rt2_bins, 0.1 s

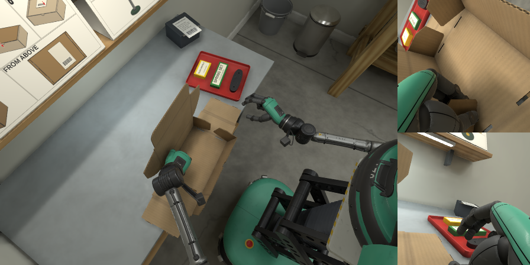R 424 -191 55, 75 11 -65, 63 -41 66, 39, tips 15 20 124, 24 74 125, 7 74 125, -10 40 66, -21 39 59. L 518 150 24, 26 12 -96, -6 99 11, 0, tips 24 -42 124, 22 -55 126, 5 -42 119, -10 -44 56, -21 -42 50. Base. Camera 355 321 814, 20 -38 -90, -83 -55 5

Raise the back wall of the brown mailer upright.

0 128 133 139 130 133 125 152 128 128 128 128 128 128 128 127 128 128 128 128 128 128 128 128 128 128 128 128 128 255 128 128 128 128 128 128 128 128 128 128 128 128 128 128 128 128 128 128
